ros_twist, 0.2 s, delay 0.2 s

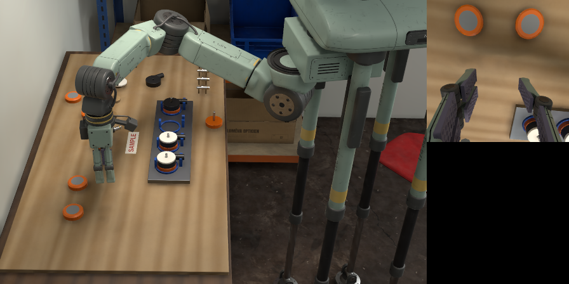R 720 123 912, -1 0 -100, -9 -100 0, 57. Base. Camera 718 1360 1932, -17 -77 -61, -98 19 2

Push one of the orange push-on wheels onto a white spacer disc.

twist: {linear: {x: 0.161, y: 0.079, z: -0.044}, angular: {x: 0.00, y: 0.00, z: 0.00}}
gripper: {position: 0.057}
cmd_vel: {linear: {x: 0.000, y: 0.000}, angular: {z: 0.00}}
